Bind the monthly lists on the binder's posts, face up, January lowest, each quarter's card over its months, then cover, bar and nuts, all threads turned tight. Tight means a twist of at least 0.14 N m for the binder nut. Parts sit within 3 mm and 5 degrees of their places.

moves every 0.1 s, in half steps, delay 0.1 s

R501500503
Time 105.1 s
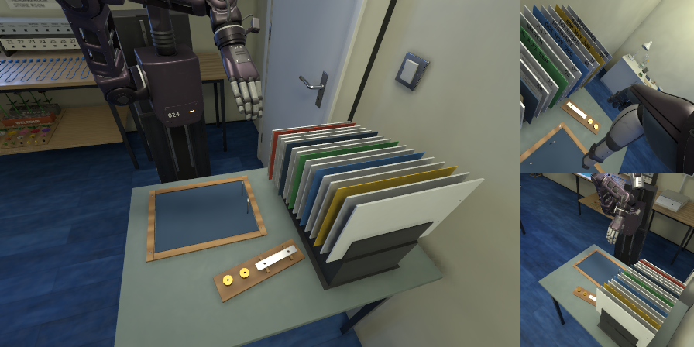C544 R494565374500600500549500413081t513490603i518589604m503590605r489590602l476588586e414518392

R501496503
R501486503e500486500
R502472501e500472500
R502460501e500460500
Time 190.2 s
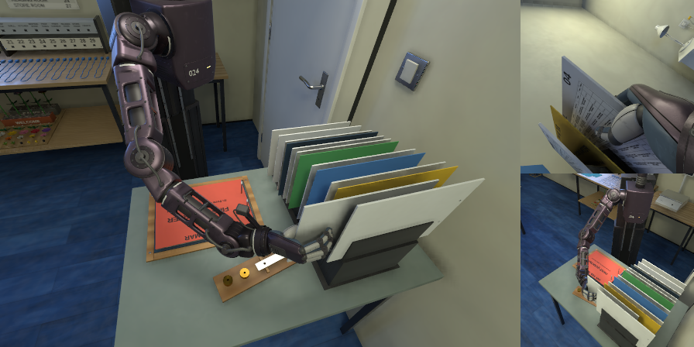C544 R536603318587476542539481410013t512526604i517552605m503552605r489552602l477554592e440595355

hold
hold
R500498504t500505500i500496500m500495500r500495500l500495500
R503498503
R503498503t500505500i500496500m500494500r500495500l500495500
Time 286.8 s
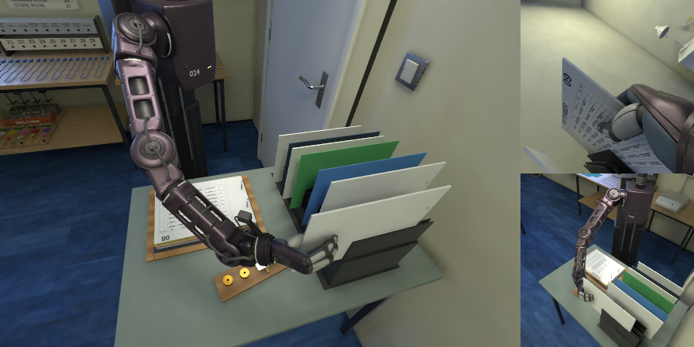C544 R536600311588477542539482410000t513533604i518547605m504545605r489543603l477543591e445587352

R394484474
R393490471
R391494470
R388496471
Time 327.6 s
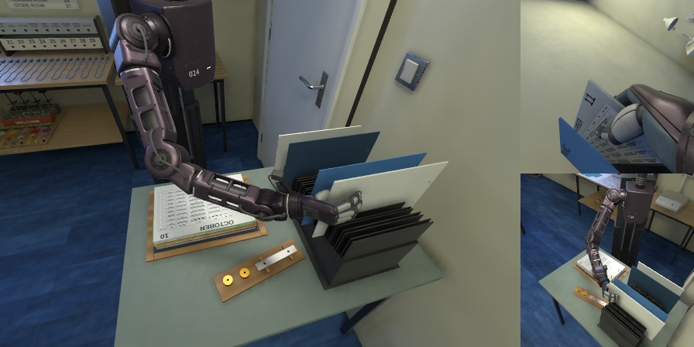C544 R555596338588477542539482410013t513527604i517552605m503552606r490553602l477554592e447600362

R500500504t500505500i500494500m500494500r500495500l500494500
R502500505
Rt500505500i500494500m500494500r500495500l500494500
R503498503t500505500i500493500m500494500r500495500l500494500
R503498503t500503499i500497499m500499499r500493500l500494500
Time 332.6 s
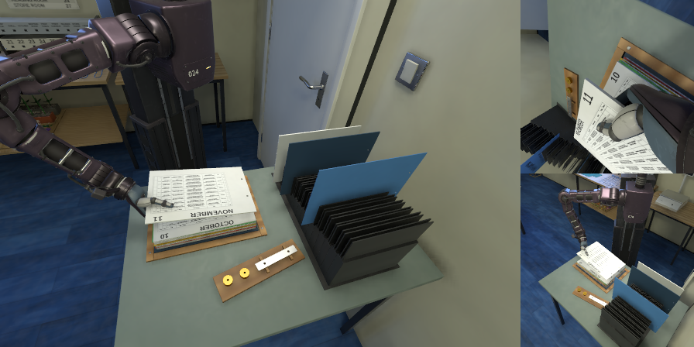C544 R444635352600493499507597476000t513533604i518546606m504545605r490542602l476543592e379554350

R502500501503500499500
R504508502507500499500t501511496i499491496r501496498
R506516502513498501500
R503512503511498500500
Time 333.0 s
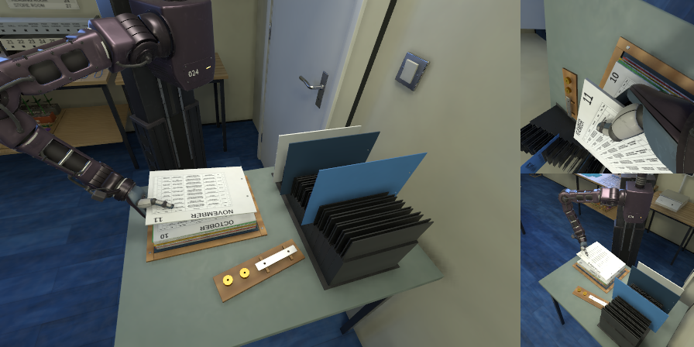C544 R444636352600492498507597479000t513533604i518546606m504545605r490542602l476543592e379554351

R501504503
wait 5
R504498502
hold
hold
hold
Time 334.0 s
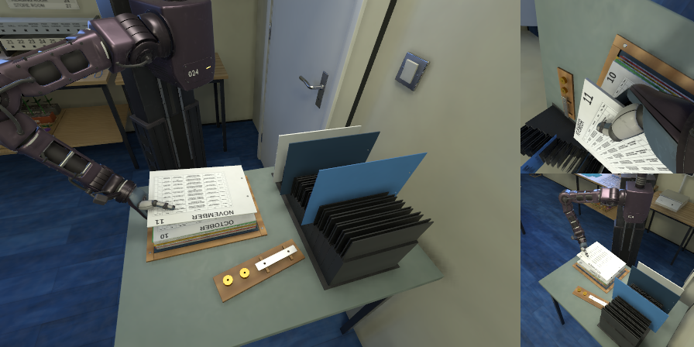C544 R444637352600493499507598482000t513533604i517546605m504545605r490542602l476543592e378556351

R502504501
R502508501500500500500
R503512503
R503514503
R501516503
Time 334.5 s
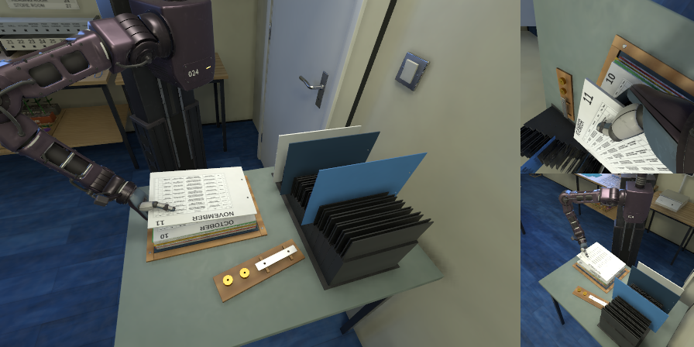C544 R445639352600493499507598481000t513533604i517546605m504545605r490542602l476543592e377557352

R502516501
hold
R502502501
R501500503500500500500
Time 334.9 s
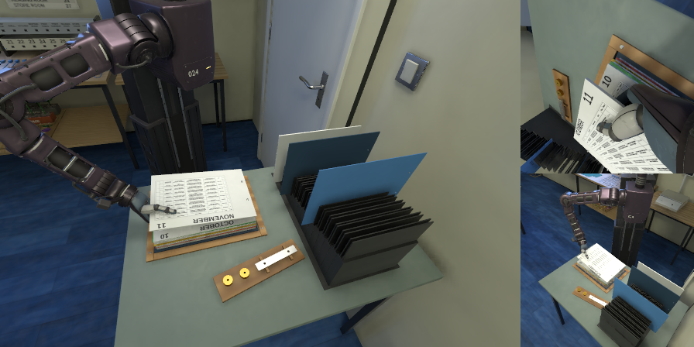C544 R445642352600493499507598481000t513533604i517546605m504545605r490542602l476543592e376561354

hold
hold
R486494496503500514500t500505498i500496498m500499499r500498499
R469490491508500527500t499500500i500499500m500499500r500499500
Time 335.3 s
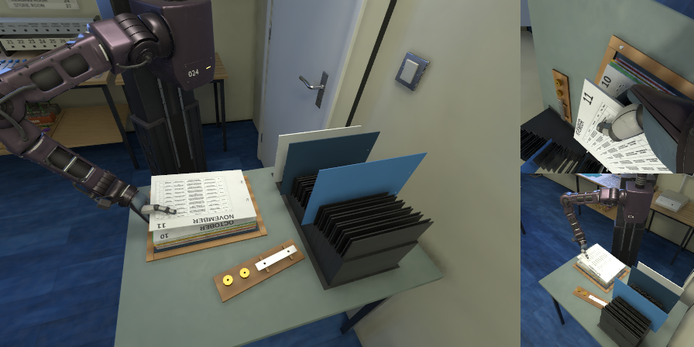C544 R444642352600493499506598481000t513533604i517546605m504545605r490542602l476543592e376561354

R455494487508502532500t500498500i500503500m500502500r500502500l500502500
R449500487505502528500t501497500i500505500m500505500r500504500l499504500
R445504485501502527500t501497500i500506500m500505500r500503499l500505500
R445506485497500523500m500504500l501503500
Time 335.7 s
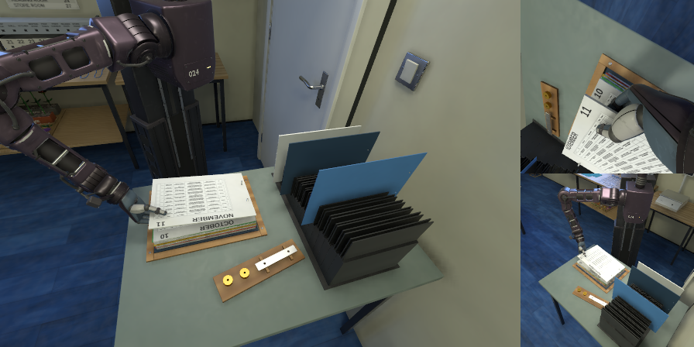C544 R437642350599513498487598485005t513530604i517548605m504547605r490545603l476545592e381550349

R447504486495500515500t500499500r501501499l501502500
R449498487495500511500
R459486489490498502500
R473474493485496495500m500502500r500504500l500506500
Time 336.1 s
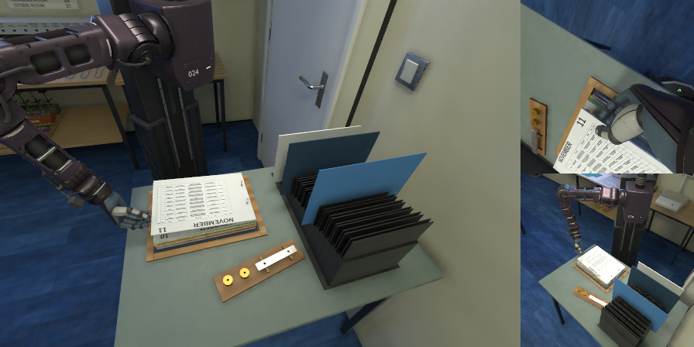C544 R425643346597525498475595483011t513528604i517552605m504551605r490548602l476548592e384544347

R490462498477494488500t500499500
R509452504471492485500m500501500r499504500
R536454513468492484500
R558460521466492483500t500499500
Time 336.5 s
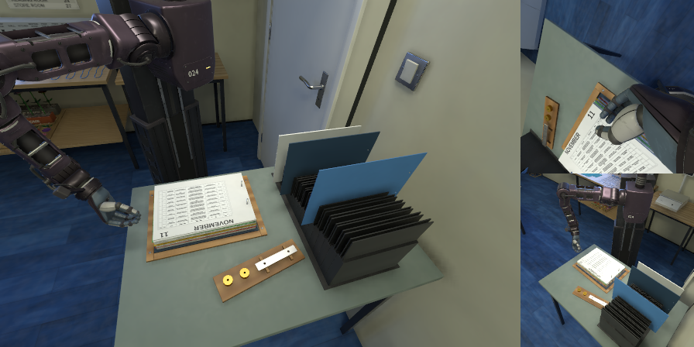C544 R422636345598518499482593468012t513528604i517552605m504552605r490552602l476554592e386541347

R582470527466492483500
R598476531468492484500
R607480535468492484500
R609480536468492484500
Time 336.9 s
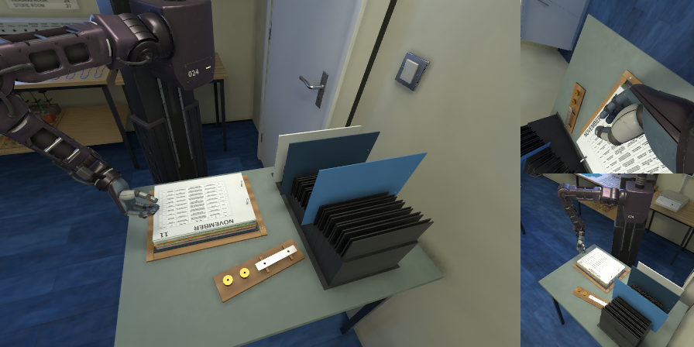C544 R437629350600507501495584446013t513527604i517552605m504552605r490553602l476554592e383545348

R609480536468492484500
R609480536467492486500
R601480539467490486500
R592482544466490483500
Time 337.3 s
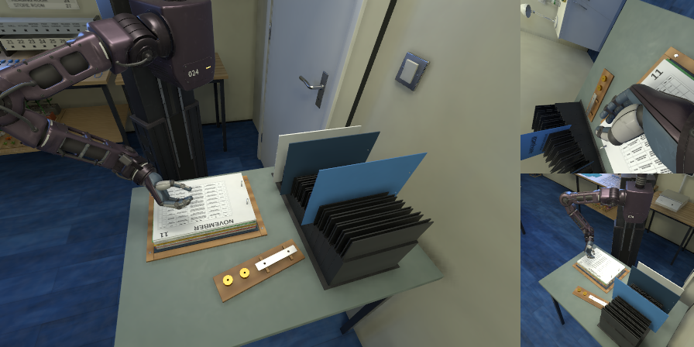C544 R459625357600496506507570429013t513527604i517552605m504552605r490553602l476554592e377562353

R575484552466490483500
R559486560465492485500
R545488567465490485500
R540488570466490483500
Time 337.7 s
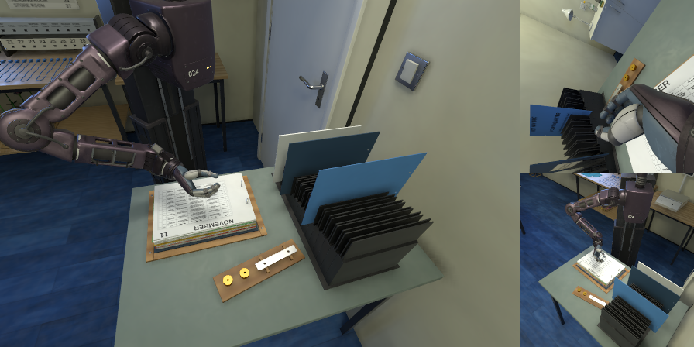C544 R475621368598488514518549415013t513527604i517552605m504552605r490553602l476554592e376583362

R539488571466490483500
R539488571464490482500
R540488570464490482500
R546490566466490483500
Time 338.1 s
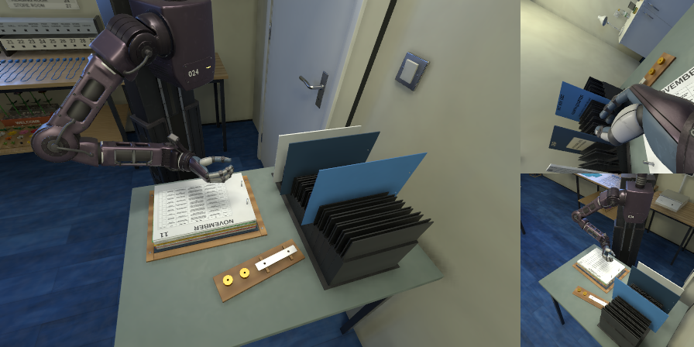C544 R483618382595481524529524407013t513527604i517552605m504552605r490553602l476554592e380597371

R558496558466492483500
R574502552467492486500
R589508541467490486500
R595510532469490486500
